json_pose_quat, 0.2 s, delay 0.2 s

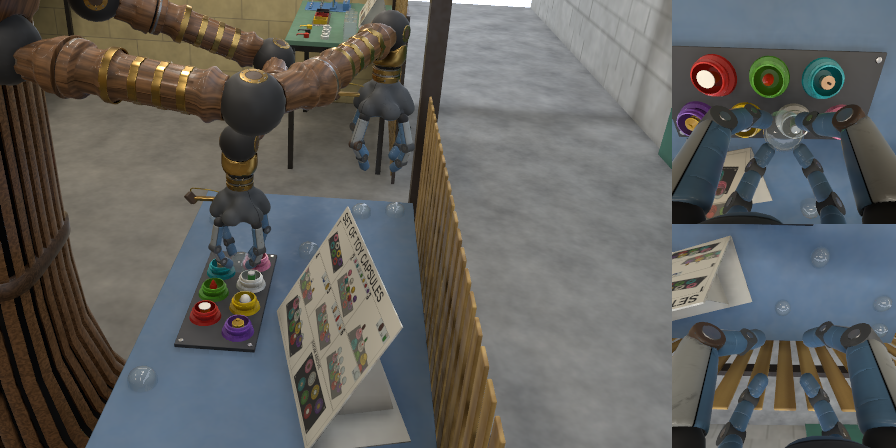R 761 13 329, 0 0 -100, 71 70 0, 70, tips 0 -45 179, 45 0 178, 0 45 179, -45 0 178. L 458 -67 102, -1 1 -100, -71 71 1, 45, tips 0 33 179, 34 0 179, 0 -31 179, -32 0 179. Base. Camera 668 -1421 950, 0 87 -49, 100 2 5
{"right": {"position": [0.761, 0.013, 0.329], "rotation": [0.000, -0.385, -0.923, 0.001], "gripper": 0.070, "thumb": [0.000, -0.045, 0.179], "index": [0.045, 0.000, 0.178], "middle": [0.000, 0.045, 0.179], "ring": [-0.045, 0.000, 0.178]}, "left": {"position": [0.458, -0.067, 0.102], "rotation": [0.002, 0.382, -0.924, -0.006], "gripper": 0.045, "thumb": [0.000, 0.033, 0.179], "index": [0.034, 0.000, 0.179], "middle": [0.000, -0.031, 0.179], "ring": [-0.032, 0.000, 0.179]}, "base": [0.000, 0.000, 0.000]}

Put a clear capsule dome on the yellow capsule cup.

{"right": {"position": [0.761, 0.012, 0.329], "middle": [0.000, 0.045, 0.178]}, "left": {"position": [0.475, -0.136, 0.080], "rotation": [0.000, 0.382, -0.924, 0.000], "gripper": 0.030, "thumb": [0.000, 0.023, 0.175], "index": [0.020, 0.000, 0.173], "middle": [0.001, -0.018, 0.173], "ring": [-0.020, 0.000, 0.174]}}
